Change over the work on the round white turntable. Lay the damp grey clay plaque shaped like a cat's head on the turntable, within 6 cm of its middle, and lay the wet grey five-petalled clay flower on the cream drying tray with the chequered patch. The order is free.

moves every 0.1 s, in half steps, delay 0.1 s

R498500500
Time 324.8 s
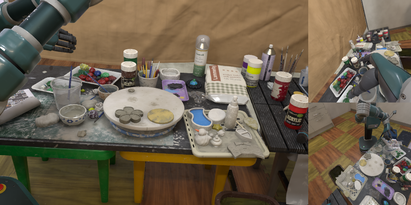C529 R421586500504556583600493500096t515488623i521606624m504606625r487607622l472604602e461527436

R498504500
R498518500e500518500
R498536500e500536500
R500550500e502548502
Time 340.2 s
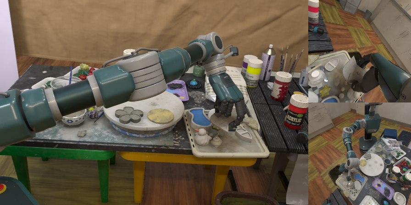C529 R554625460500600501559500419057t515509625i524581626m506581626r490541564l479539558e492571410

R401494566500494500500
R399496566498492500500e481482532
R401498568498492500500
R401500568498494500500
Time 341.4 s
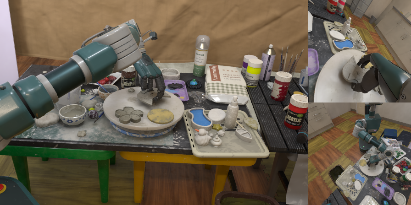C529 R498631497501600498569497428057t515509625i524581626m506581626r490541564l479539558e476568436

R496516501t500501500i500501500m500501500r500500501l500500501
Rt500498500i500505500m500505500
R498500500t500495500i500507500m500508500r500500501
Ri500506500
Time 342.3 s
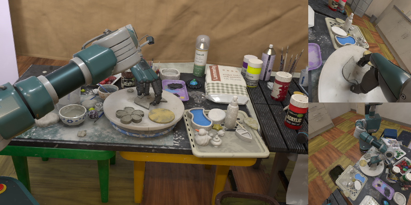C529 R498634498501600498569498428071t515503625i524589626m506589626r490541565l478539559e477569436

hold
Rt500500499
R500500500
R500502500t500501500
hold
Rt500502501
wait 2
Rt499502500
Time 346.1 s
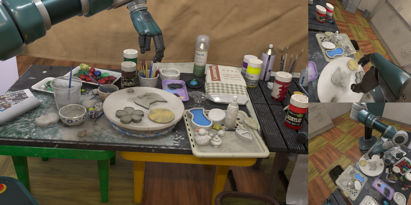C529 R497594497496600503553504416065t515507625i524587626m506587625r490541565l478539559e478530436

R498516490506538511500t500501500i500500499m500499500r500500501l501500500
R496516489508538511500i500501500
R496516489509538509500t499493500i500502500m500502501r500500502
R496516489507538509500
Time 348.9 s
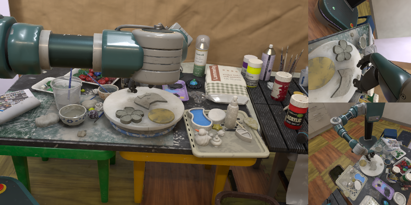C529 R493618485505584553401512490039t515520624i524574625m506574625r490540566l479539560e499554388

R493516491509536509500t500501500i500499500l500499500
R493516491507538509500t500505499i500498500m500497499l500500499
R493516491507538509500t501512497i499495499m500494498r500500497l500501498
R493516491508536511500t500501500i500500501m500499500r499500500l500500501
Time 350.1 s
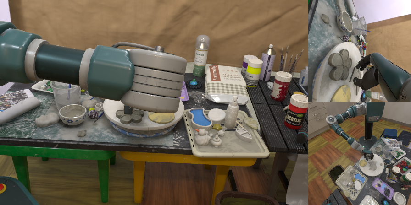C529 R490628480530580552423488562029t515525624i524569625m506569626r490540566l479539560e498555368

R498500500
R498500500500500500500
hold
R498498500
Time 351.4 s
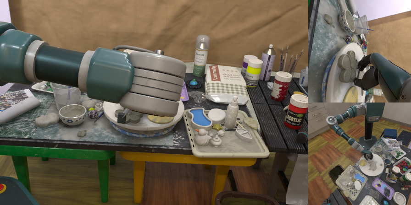C529 R488632477530580552424488564028t515525624i524569625m506568626r490540566l479539560e498556366

R485500478
R487496482i500499500
R491482491499496494500
R494468497496490485500t500500501
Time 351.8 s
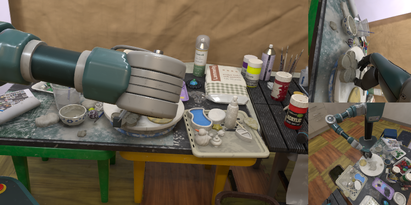C529 R486632472531580552424488564028t515525624i523568625m506568626r490540566l479539560e497553363

R491456493494480471500
R484458483494474461500t500499500i500501500m500501500e499408522
R483470477496476463500e495418521
R483488477494480471500
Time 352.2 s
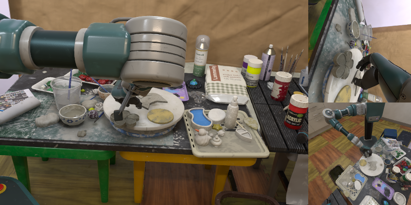C529 R485624470540574554415508552029t515525625i524568625m506569626r490540566l479539560e497536367

R483500477495484477500e496500483
R484502475495484477500i500501500m500501500e497524467
R479502466495478467500e495538455
R474500460492470456500t500499500i500501500e491552442
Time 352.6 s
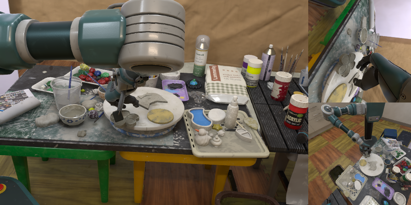C529 R482623465546568558412525540030t515524624i524569625m506570626r490540566l479539560e496539361

R473500451491468450500e487552441
R473500449491466450500i500501500m500501500
R473500451493466450500e483538453
R475506454491466450500t500499500i500501500
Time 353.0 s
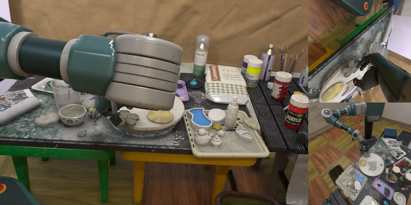C529 R477622455552553567420557517032t515523624i524570625m506570626r490540566l479539560e493548350

R478510456491468450500
R483512465491466450500
R486524472491466450500e489538480
R491528480493468450500e491544491
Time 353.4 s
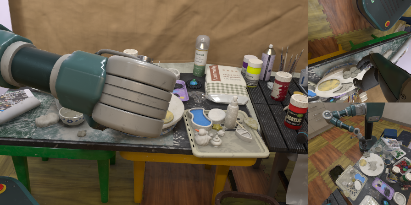C529 R474624447551538577444583496033t515523624i524571625m506571626r490540566l479539560e491554345

R494526487494476463500e495534493
R496514497497486479500
R498510500498492488500e496518499
R498508500498492490500e490526488
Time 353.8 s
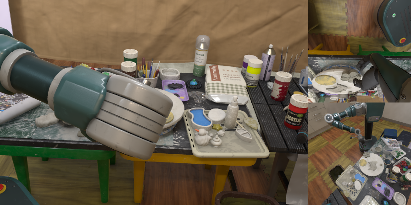C529 R472628446547529583465593487033t515523624i524571625m506571626r490540566l479539560e490559345

R498508500497492491500e485532478
R498508500499494492500e479540477
R498508500500494490500e474548472
R498508500500494490500e468554471
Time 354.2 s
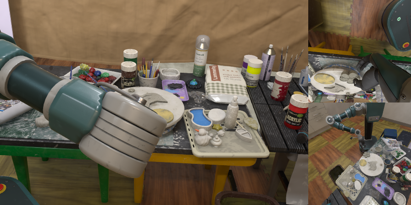C529 R472630446544527585472595484033t515523624i524571625m506571626r490540566l479539560e486568340

R498508500498492490500e464556470
R498508500498492490500e458558469
R496508501500492488500e448566470
R498510502500492488500e436574468
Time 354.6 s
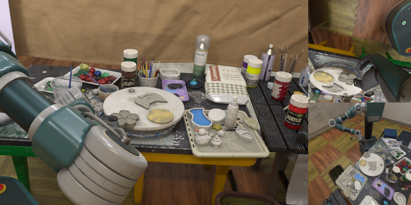C529 R472632446541525587480596481033t515523624i524571625m506571626r490540566l479539560e478581335

R498512502500492486500e424580470
R500512498498492486500e415580471
R501508496498496490500e432558480
R501504496e467524489
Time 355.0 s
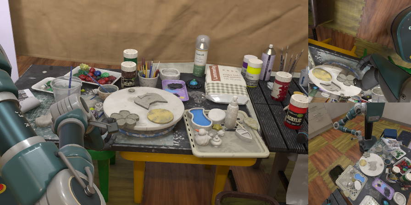C529 R472634446538522590490597480033t515523624i524571625m506571626r490540566l479539560e462596329

R500500500e492504497
hold
hold
R500498510500502500500
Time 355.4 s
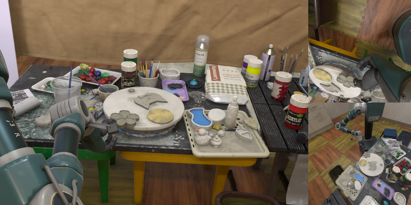C529 R472635445539522589491597479033t515523624i524571625m506571626r490540566l479539560e461597329

R507500523500506500500t500501500i500499500m500499500
R511502534500508500500t500504499m500498499r500500499l500500499e485548534
R513502536500508500500t500501500m500499500r499500500e478554539
R511500534m500499500r499500500e484544536
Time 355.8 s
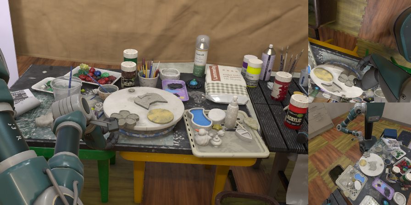C529 R474635450542522588490597480030t515525624i524570625m506570625r490540566l479539559e458605336

R510498528t500503500i500498500m500498500r500500499l501500499
R506498517t500499500i500499500m500499500r501500500l501500500
Rt500501500m500499500
R500500500t500503500i500498500m500498500r500500499l500500499
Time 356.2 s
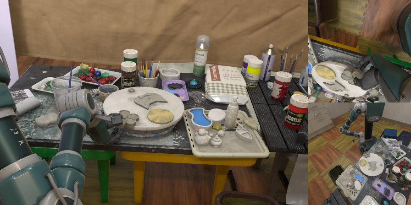C529 R476635455543522587490597480029t515525624i524569625m506568625r490540565l479539559e458609340

Rt500502500i500497500r500500501l500500501
Rt500504500i500495500m500495500
Rt500504500i500495500m500495500r500500501
Ri500495500m500495500
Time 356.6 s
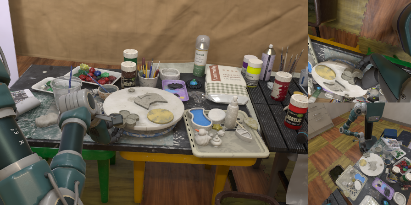C529 R476635455543522587490597480022t515528624i524565625m506565625r490540566l479539560e458609340

Rt500503500i500495500m500495500
Rt500503500i500495500m500495500
Rt500503500i500495500m500495500
Rt500504500i500496500
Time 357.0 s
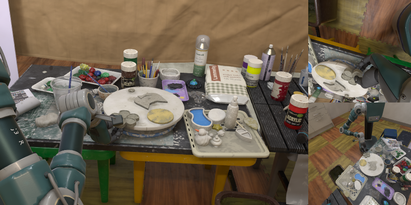C529 R476635455543522587490597480011t515532624i524559626m506558625r490540566l479539560e458609340

Rt500504500
Rt500504500
Rt500504499i499496499m500497499r500500499l500500499
Rt500505499m500496499r500500497l500500497
Ri499495499
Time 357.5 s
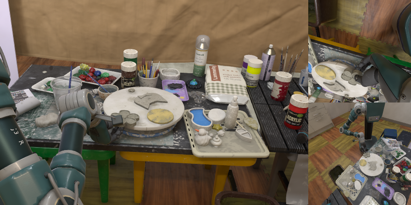C529 R476635455543522587490597480007t515534625i524556626m506557626r490540566l479539559e458609340

Rm500496499r500500497l500500497
Ri500496499r500501498l500501498
R498492500
R498480500
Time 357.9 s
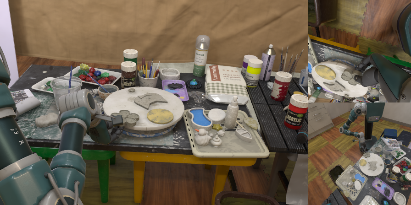C529 R476634455543522587490597480007t515533625i524555626m506555626r490541562l478540556e458609340

R498468500t500505499l501500501
R498460500t500504499
R497452495r500500501
R495446493l500499501
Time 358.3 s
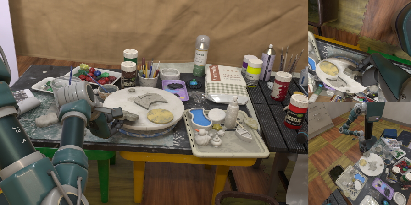C529 R476627454543523587490597480007t515533625i524554626m506555626r490541562l479540556e461607341

R495450493r500500502
R495460495l500500501
R496476497i500498500l500500501
hold
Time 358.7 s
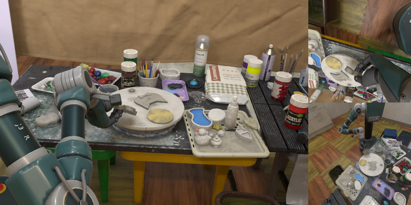C529 R475619453543523587490597480007t515533625i524554626m506555626r491541564l479539558e464606342

hold
Ri499498499
hold
R498498500
hold
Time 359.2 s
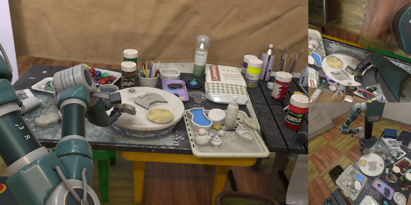C529 R475618453543522587490597480006t515533625i524554626m506554626r490541564l479539558e464606342

hold
R512498500500502500500
R531498499
R555496496500502500500
R576494495498502500500
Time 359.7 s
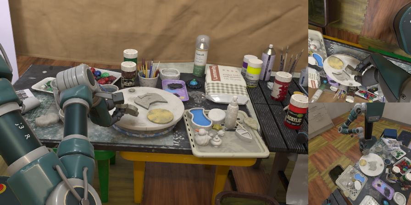C529 R480618453544523587490597480006t515533625i524554626m506554626r490541564l479539558e466603341

R590494493498504502500
R596492492498504502500
R598492493498504500500
R598492495498504500500
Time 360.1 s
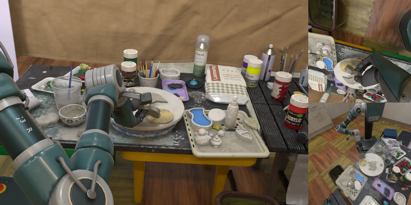C529 R499617451546525585488597478006t515533625i524554626m506554626r490541564l479539558e471596339

R596496492498504500500
R596498492498504502500
R596502492498504502500
R596504492498504500500
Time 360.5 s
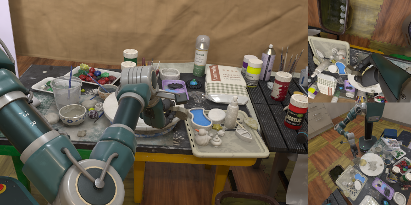C529 R520617450548526584486596477006t515533625i524554626m506554626r490541564l479539558e475593342

R596508492498504500500
R596508492498506502500
R596510494498506502500
R594510492496504499500
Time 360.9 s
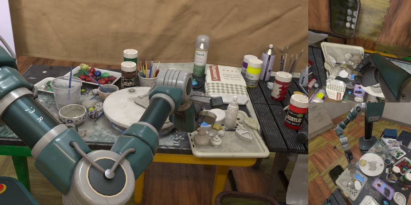C529 R541619448550528582485596476006t515533625i524554626m506554626r490541564l479539558e479593349

R592514492496504499500
R590516493498504502500
R573528499
R552542504498502500500
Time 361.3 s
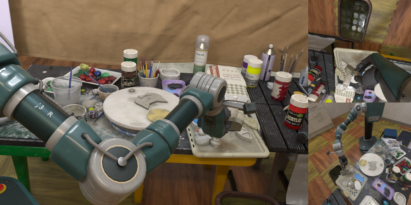C529 R560623447551530580483595475006t515533625i524554626m506554626r490541564l479539558e484593358

R529552508
R513554510498502500500
R503548507491502505500
R500536502480502511500
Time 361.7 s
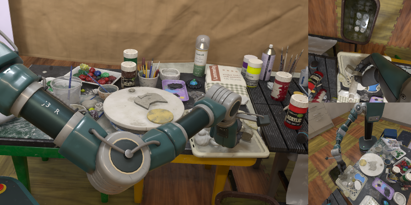C529 R566634449552532579482595473006t515533625i524554626m506554626r490541564l479539558e484596365

R498524500473502518500
R496518497469500520500
R498514498469500520500
R498512498468500522500
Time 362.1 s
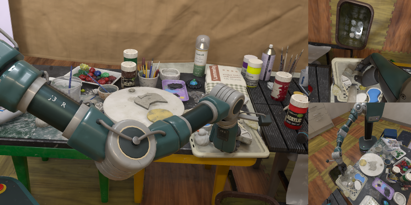C529 R566641448546553571471585456006t515533625i524554626m506554626r490541564l479539558e488592375

R498512500468502522500
R498510500471502518500
R498506500480500513500
hold
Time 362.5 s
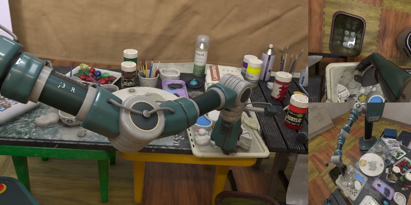C529 R566644448538572558460569440006t515534625i524555626m506555626r490541564l479539558e491586389

hold
hold
R496496499489502504500
R496494497482502511500i500498499m500498499r500500501l500500501
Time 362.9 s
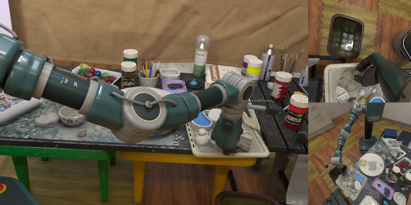C529 R566645447536574556459567438006t515534625i524555626m506555626r490541564l479539558e491585391

R496492499478500513500t500500499i500504500m500504500
R496494497478500513500t500502499i500503499m500503499r500499502l500500501
R494494497480500513500t500496500i499508500m500508500
R493492495487500508500t500499500i499504499m500504499
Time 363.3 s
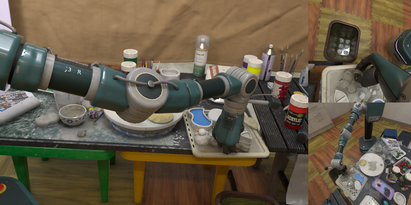C529 R565645447529585544453552429009t515534624i524558625m507558625r491540566l478539559e492574409

R491492495491500503500t500494500i499508500m500508500
R493496491t500498500i500502500m500501500
R493490495500500500500t500493500i500506500m500506500
R489484490502500498500t500494500i500505500m500505500
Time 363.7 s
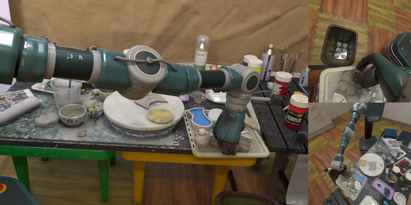C529 R565644446526588539452547426020t515530624i523565625m507565625r491540566l478539559e491573410

R486478486505500497500t500498500i500501500m500501500
R485470481511500494500t500495500i500504500m500504500
R481460479516500490500t500494500i500505500m500506500
R478454470520500487500t500495500m500505500e494538392
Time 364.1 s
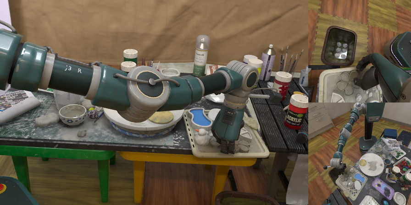C529 R563639443529585544454553429031t515524624i523570625m507569625r491540566l478539559e493581391

R473454464527500484500t500493500i500507500m500507500
R472454459529500482500t500496500i500503500m500503500
R470454457529498482500t500492500i500507500m500508500
R472456459529498482500t500497500i500503500m500503500
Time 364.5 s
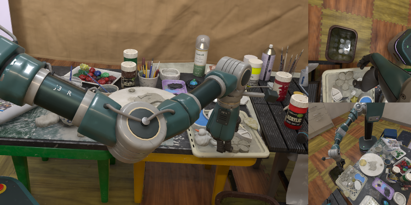C529 R558629436539572558461570440045t515517624i523577625m507577625r491540566l478539559e489586365

R473460462527498484500t500493500i500507500m500507500
R476466470522498487500t500497500i500503500m500503500
R483474479516498490500t500493500i500507500m500507500
R490486488509500493500
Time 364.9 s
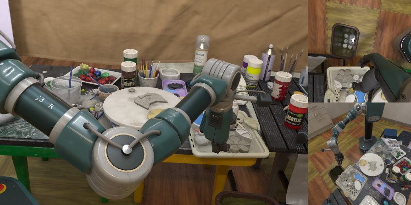C529 R553620429546556569469583453057t514511624i523583625m507583625r491540566l478539559e484584348

R495494495505500497500
hold
hold
hold
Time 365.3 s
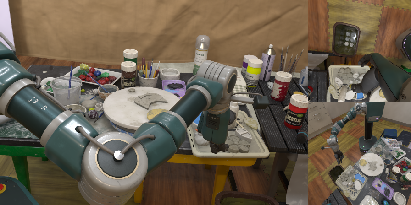C529 R552619428547553571471585455066t514507624i523587625m507587625r491540566l478539559e483584346

hold
hold
hold
hold
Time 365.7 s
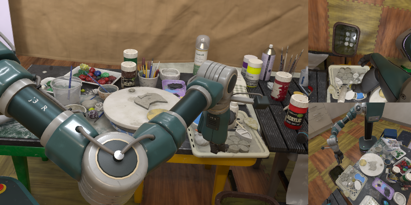C529 R552619428547553571471585455066t514507624i523587625m507588625r491540566l478539559e483584346

hold
hold
hold
hold
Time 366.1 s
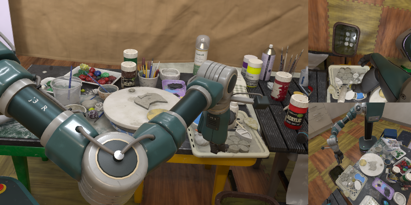C529 R552619428547553571471585455066t514507624i523587625m507588625r491540566l478539559e483584346

done
